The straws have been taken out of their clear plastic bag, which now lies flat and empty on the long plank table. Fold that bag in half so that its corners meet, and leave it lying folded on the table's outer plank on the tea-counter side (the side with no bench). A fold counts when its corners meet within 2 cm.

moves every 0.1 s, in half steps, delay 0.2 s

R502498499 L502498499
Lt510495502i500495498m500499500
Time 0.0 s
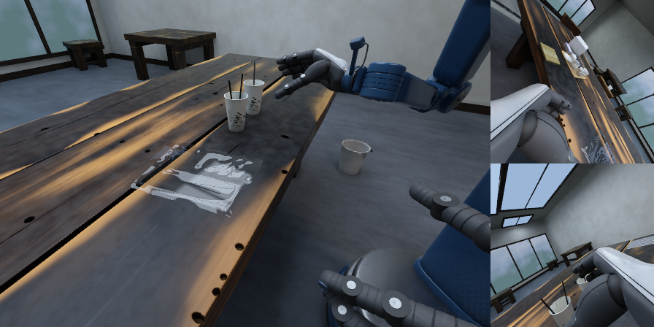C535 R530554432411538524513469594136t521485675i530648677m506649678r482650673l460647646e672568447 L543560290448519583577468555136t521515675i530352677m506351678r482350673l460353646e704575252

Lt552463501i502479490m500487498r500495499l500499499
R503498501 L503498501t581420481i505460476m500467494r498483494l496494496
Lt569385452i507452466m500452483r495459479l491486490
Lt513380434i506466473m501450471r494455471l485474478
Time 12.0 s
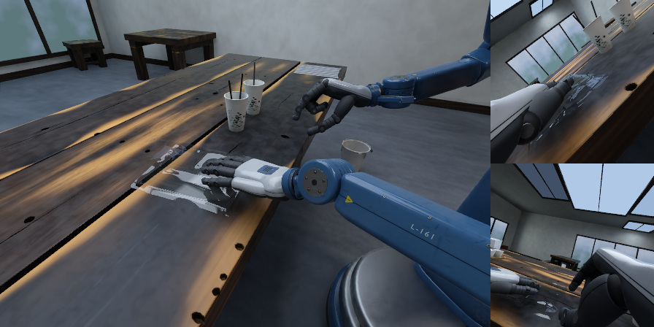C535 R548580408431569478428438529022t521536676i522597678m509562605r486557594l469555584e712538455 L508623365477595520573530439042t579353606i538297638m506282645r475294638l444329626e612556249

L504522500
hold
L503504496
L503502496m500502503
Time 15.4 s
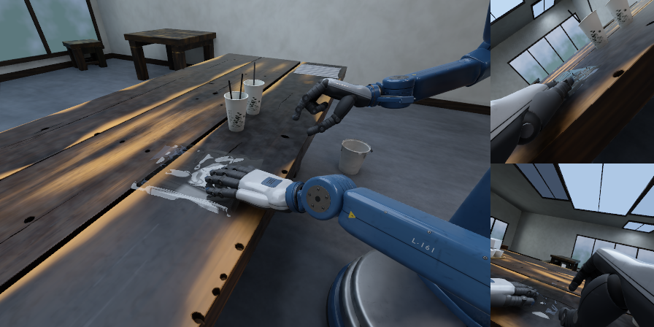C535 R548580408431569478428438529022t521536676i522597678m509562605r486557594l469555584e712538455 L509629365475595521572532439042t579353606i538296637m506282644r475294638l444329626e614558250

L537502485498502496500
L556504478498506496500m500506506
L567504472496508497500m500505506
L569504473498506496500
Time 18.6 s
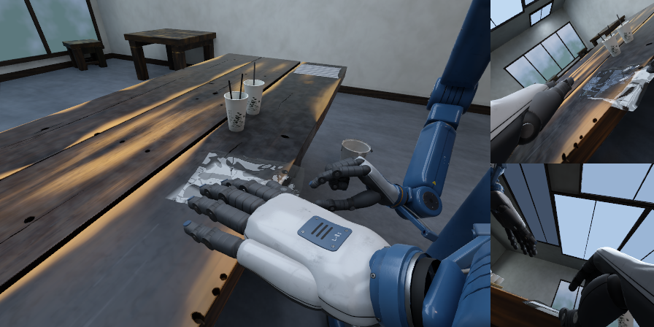C535 R548608359405531494469406516022t521536676i522597678m509562605r486557594l469555584e673570441 L513588298478595523566531432042t579353606i538296637m506282644r475294638l444329626e619506190

R445512524502500499500
R456504523
R467500519
R477496512500500500500
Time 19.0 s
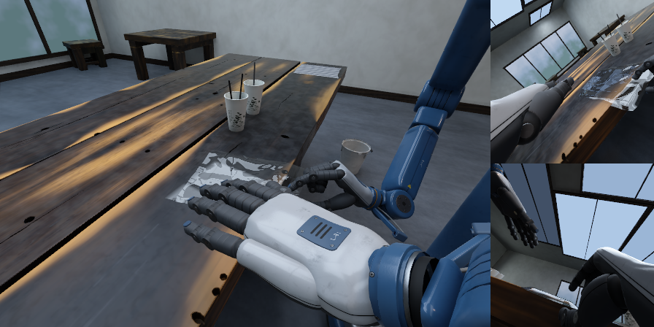C535 R537612364405531494469406515022t521536676i522597678m509562605r486557594l469555584e665572442 L513588298479595522566531432042t579353606i538296637m506282644r475294638l444329626e619506190

R488496506
hold
hold
hold
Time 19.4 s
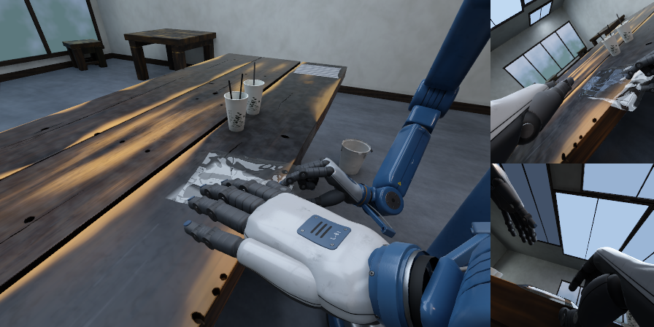C535 R533611366405531494469406515022t521536676i522597678m509562605r486557594l469555584e663572443 L513588299479595522566531432042t579353606i538296637m506282644r475294638l444329626e619506190

hold
hold
R502498504 L502498504
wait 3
R506500503502496504500t500502500i500497500
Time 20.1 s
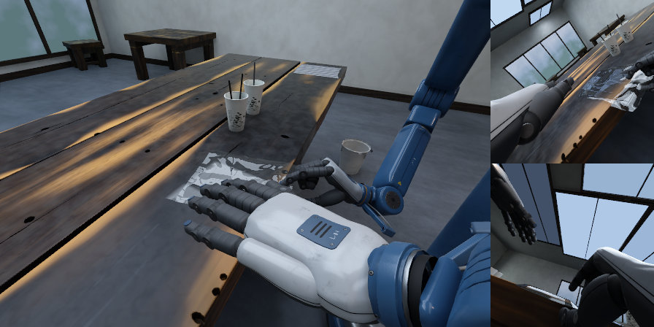C535 R533611366405531494469406515022t521536676i522597678m509562605r486557594l469555584e663572443 L513588299479595522566531432042t579353606i538296637m506282644r475294638l444329626e619506190

R513500507503492505500t500504500i500495500
R514500510503488505500
R514498509503488505500t500503501i500495500 L502498504
R514498509504488507500t500503501i500495500
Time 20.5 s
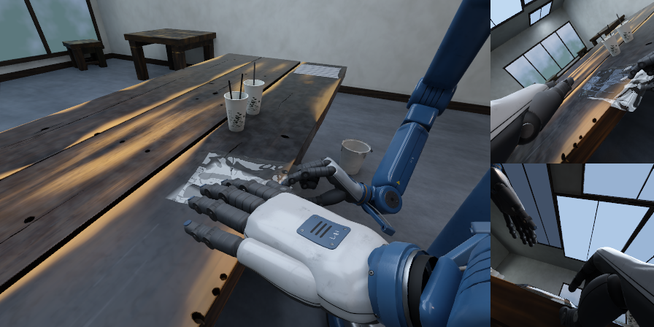C535 R535611367405528490471405512017t522539676i522593678m509562605r486557594l469555584e661571447 L513588299479595522566531432042t579353606i538296637m506282644r475294638l444329626e619506190

R515498508503488505500t500504500i500495500
R510496506502492504500t500506500i500494500
Rt499506500i500494500
R500494500i500494500
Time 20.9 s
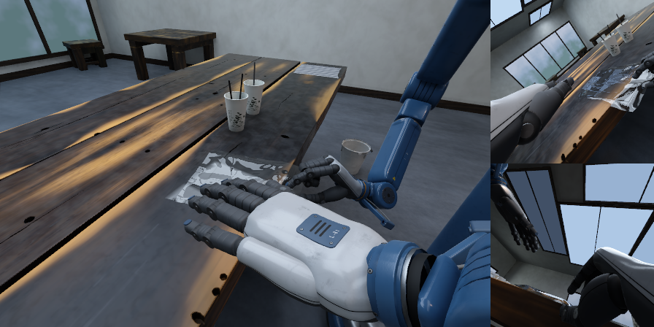C535 R538611368405525483473404508009t522544677i522587678m509562605r486557594l469555584e659569454 L513588299479595522566531432042t579353606i538296637m506282644r475294638l444329626e619506190

R500494500t500505500i501494500
R500494500t500506500i501494500
R503494501t500506500i501494500e504500495
R503494501t500506500i501494500e504500495 L503498501
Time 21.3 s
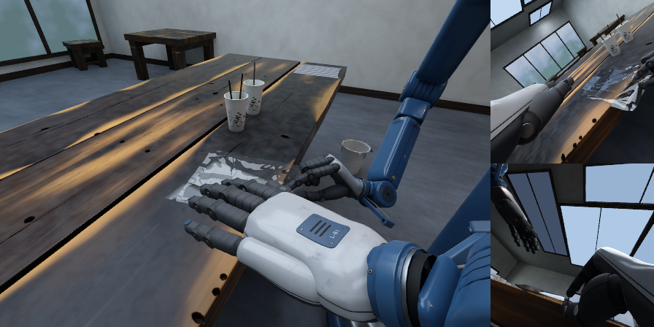C535 R537610368405525483473404508000t521551677i523579679m509562605r486557594l469555584e659569454 L513588299479595522566531432042t579353606i538296637m506282644r475294638l444329626e619506190

R503494501t500506499i501494499e503500496
R500494500t500506499i501493498
R500492500t500506499
R499488503499500494500t500503499i500496499
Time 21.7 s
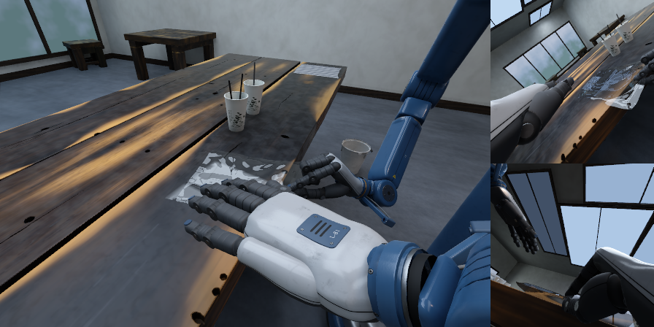C535 R537609368405525483473404508000t521555677i524575679m509562605r486557594l469555584e660568454 L513588299479595522566531432042t579353606i538296637m506282644r475294638l444329626e619506190

R497482504496500484500t500508497i501491497m500500497r500500498l501501498
R496470505492500475500t501512496i502486496m500499495r500500496l501501496
R493458504490500467500t501514495i502486495r500500496
R489450506488500464500t501514496m500500495r500500496l501501496
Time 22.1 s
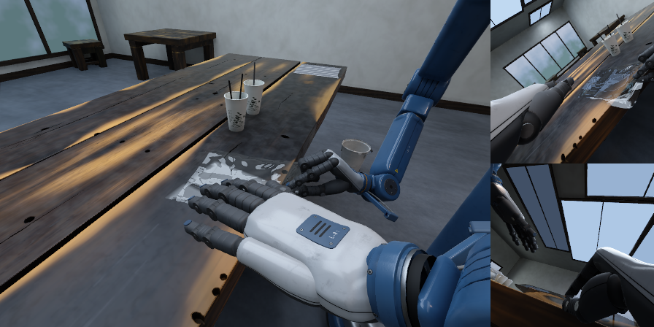C535 R536606368408534482464407511000t521555677i523574679m509562603r486557591l470556582e664566456 L513588299479595522566531432042t579353606i538296637m506282644r475294638l444329626e619506190

R486446507488500464500m500500495r500500496l501501497
R481444507489500465500r500500496l501501497e558492477
R480442508489500465500m500500496r500501496l500501497e564502451
R480444508491500469500m500500496r499501496l500501497e545506452
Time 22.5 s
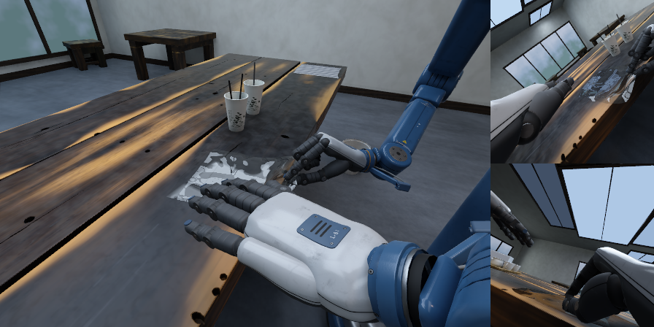C535 R533598369420556479440422518000t521556677i523575679m509561596r486557586l470557578e674563456 L513588299479595522566531432042t579353606i538296637m506282644r475294638l444329626e619506190

R478446509492500475500m500500496r499501496l500501497e499506489
R475450508492500475500m500501496r499501496l500501497e445504533
R470456511490500472500e402502567
R467458510491500469500m500502498r500502498l500501498e373494580
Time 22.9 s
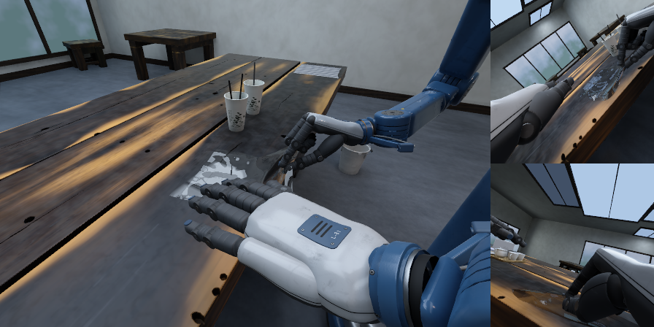C535 R529589370433570474425437523000t521556677i523575679m509562592r486558581l469559574e675563454 L514588299479595522566531432042t579353606i538296637m506282644r475294638l444329626e619506190

R464460512490500464500e365492570
R462462513490498463500m500501499r500502499e368490553
R459464512490498463500e372490540
R457466513491498462500
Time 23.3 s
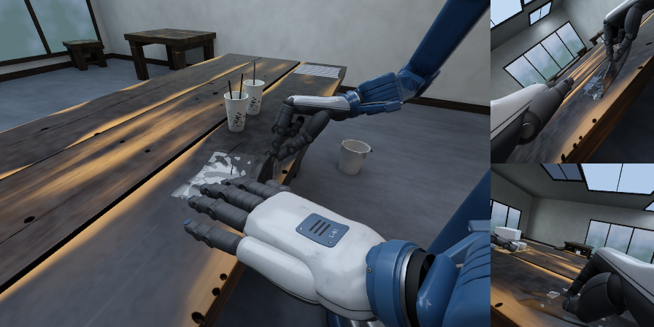C535 R522582373452582468413459527000t521556677i523575679m509564589r486560580l469560572e651562468 L513588299479595522566531431042t579353606i538296637m506282644r475294638l444329626e619506190

R455472512491498462500
R453478513491498462500
R454482515490500463500
R454484515490500463500
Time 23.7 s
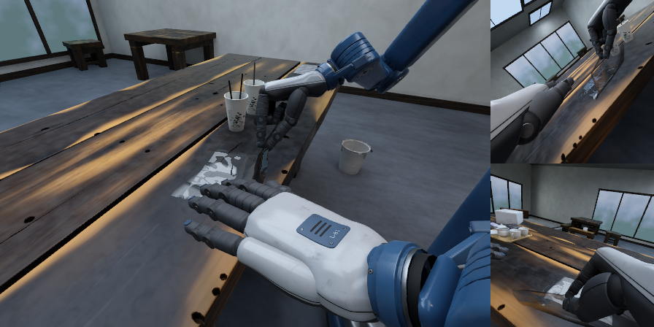C535 R512576375478589461405489529000t521556677i523575679m509564589r486561579l469560572e627558474 L513588299479595522566531432042t579353606i538296637m506282644r475294638l444329626e619506190

R456490514490498463500
R453492513490498463500
R456496514490500463500
R456498514490500464500
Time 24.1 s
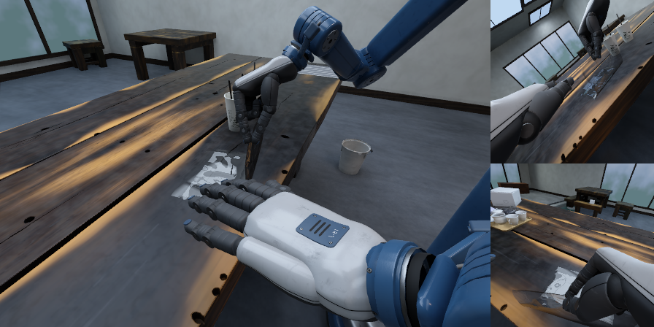C535 R505575378499589454405514529000t521557677i523575679m509564589r486561579l469560572e609555474 L513588299479595522566531431042t579353606i538296637m506282644r475294638l444329626e619506190

R455500512490500464500
R455502512490500464500
R455504512490500463500
R453506513490500464500
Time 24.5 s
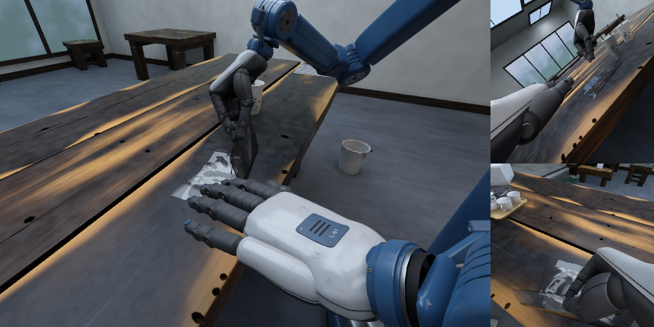C535 R496575380522582447413541527000t521557677i523575679m509564589r486561579l469560572e594552470 L513588299479595522566531431042t579353606i538296637m506282644r475294638l444329626e619506190

R447508516490500464500
R446510517490498464500
R441512517490500464500
R439516518491500466500
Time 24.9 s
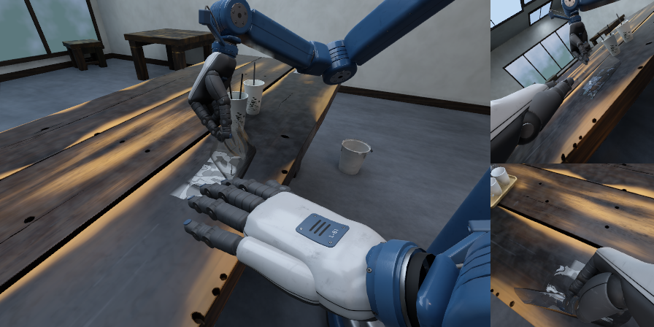C535 R486577383543568441427565522000t521557677i523575679m509564589r486561579l469560572e579549462 L513588299479595522566531431042t579353606i538296637m506282644r475294638l444329626e619506190

R437524517492500468500
R437532517493500470500
R444538518495502473500
R457544513495502478500
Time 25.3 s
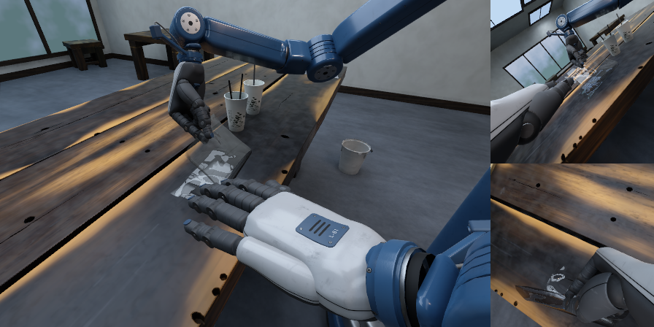C535 R474581387559550436446583515000t521557677i523575679m509564589r486561579l469560572e563543451 L513588299479595522566531431042t579353606i538296637m506282644r475294638l444329626e620506190

R477532508498502488500
R494514501
R503500501
hold
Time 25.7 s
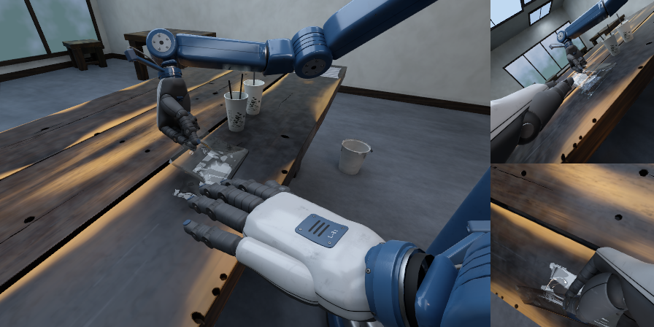C535 R468587389564540434457589512000t521557677i523576679m509564589r486561579l469560572e554538444 L513588299479595522566531432042t579353606i538296637m506282644r475294638l444329626e620506190

hold
R502498499
hold
hold
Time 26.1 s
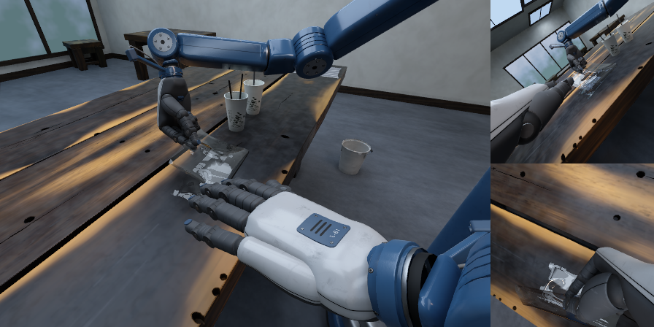C535 R468587389563541435456589513000t521557677i523576679m509564589r486561579l469560572e555539444 L513588299479595522566531432042t579353606i538296637m506282644r475294638l444329626e620506190

R504496498
hold
hold
hold
R500502504502504499500
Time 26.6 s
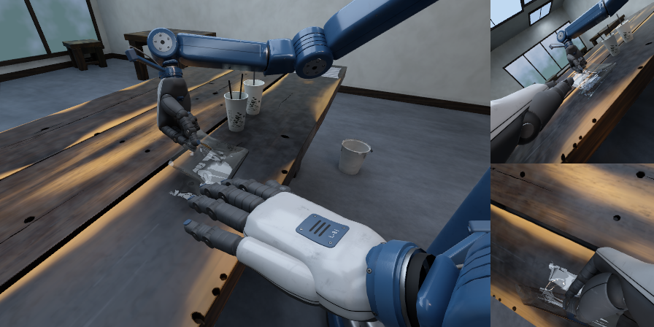C535 R468587389563542434456589513000t521557677i523576679m509564589r486561579l469560572e555539444 L513588299479595522566531432042t579353606i538296637m506282644r475294638l444329626e620506190

R498508513501510497500
R497514520498516496500
R497518524498520496500
R498520526498522496500
R500520525498522496500
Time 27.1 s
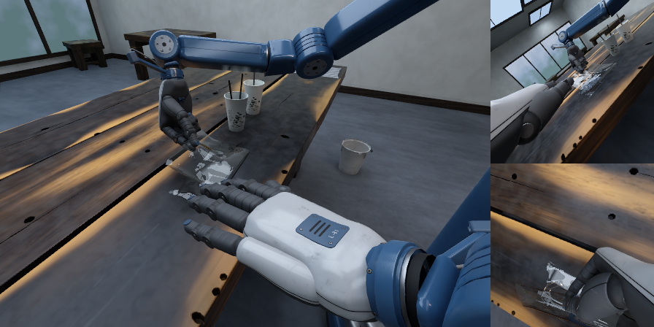C535 R466590392558540429459589517000t521557677i523576679m509564589r486561579l469560572e556540446 L513588299479595522566531432042t579353606i538296637m506282644r475294638l444329626e620506190

R499516519499518498500
R502512512500514500500
hold
R503498501
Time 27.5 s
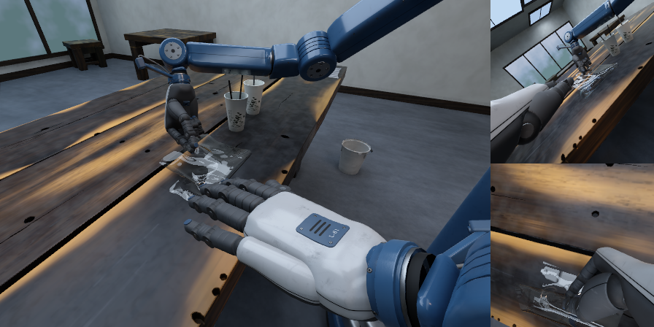C535 R465594396549538422463591521000t522557677i523576679m509564589r486561579l469560572e560542448 L513588299479595522566531432042t579353606i538296637m506282644r475294638l444329626e620506190

R502496499500500500500
hold
hold
hold
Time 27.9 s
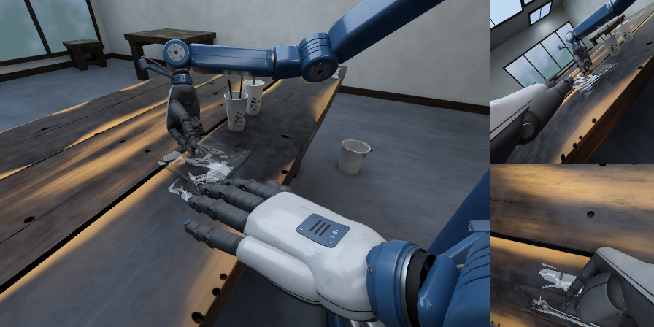C535 R465595397547538420464590522000t522557677i523576679m509564589r486561579l469560572e561543449 L513588299479595522566531432042t579353606i538296637m506282644r475294638l444329626e620506190

hold
R505496497
hold
hold
hold
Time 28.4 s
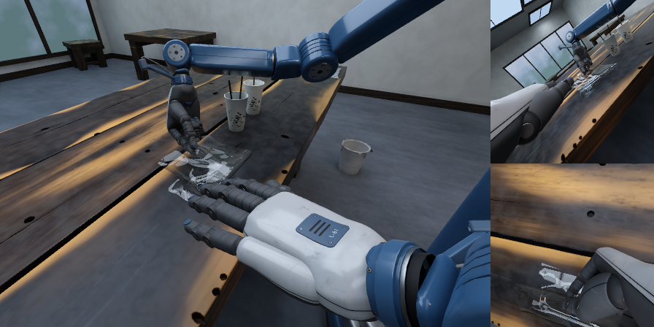C535 R465594396547538421463590522000t522557677i523576679m509564589r486561579l469560572e561543449 L513588299479595522566531432042t579353606i538296637m506282644r475294638l444329626e620506190

R503484501500502500500
R503474505500504500500
R502464508501506502500
R501462511501506502500
R498466514501506502500
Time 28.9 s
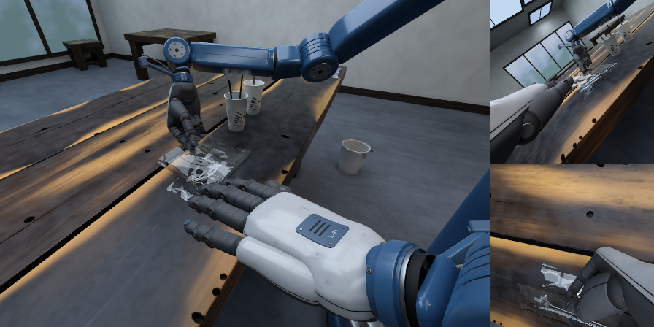C535 R465592397546539420464590523000t522557677i523576679m509564589r486561579l469560572e562543450 L513588299479595522566531432042t579353606i538296637m506282644r475294638l444329626e620506190

R497476515500506500500
hold
hold
R504496498
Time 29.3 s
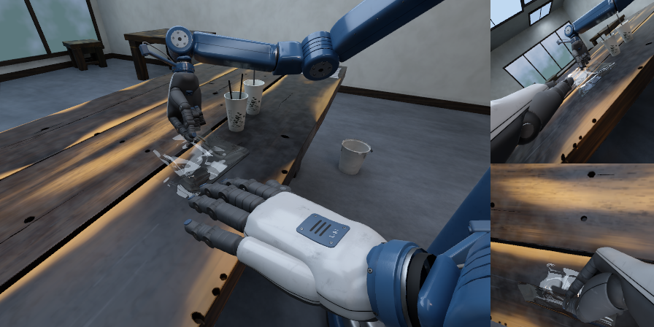C535 R464586400541540418464590525000t522557677i523576679m509564589r486561579l469560572e563542453 L513588299479595522566531432042t579353606i538296637m506282644r475294638l444329626e620506190

hold
hold
hold
R511484492505500509500
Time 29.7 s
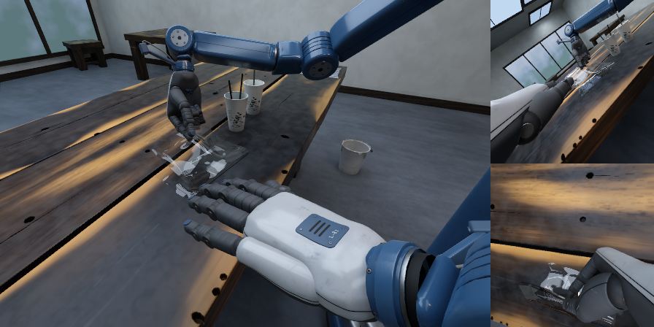C535 R464586400542539418464590525000t522557677i523576679m509564589r486561579l469560572e563542453 L513588299479595522566531432042t579353606i538296637m506282644r475294638l444329626e620506190

R522468486511500517500
R535454480515498524500
R542450476517498529500
R542454473517498532500
